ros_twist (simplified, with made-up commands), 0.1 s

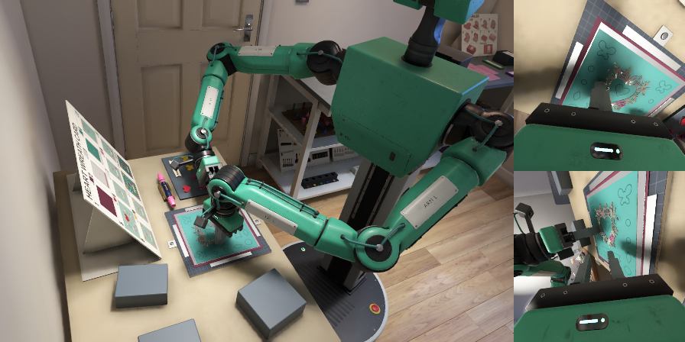R 505 -229 919, 29 85 -44, -15 -41 -90, 31. L 567 -139 875, 0 -1 -100, 2 -100 1, 0. Base. Camera 1045 343 1666, -61 -50 -62, -71 69 14

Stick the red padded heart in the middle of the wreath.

right_twist: {linear: {x: -0.021, y: -0.064, z: 0.030}, angular: {x: 0.00, y: 0.00, z: 0.00}}
right_gripper: {position: 0.031}
left_twist: {linear: {x: -0.014, y: -0.014, z: 0.029}, angular: {x: 0.00, y: 0.00, z: 0.00}}
left_gripper: {position: 0.000}
cmd_vel: {linear: {x: 0.000, y: 0.000}, angular: {z: 0.00}}
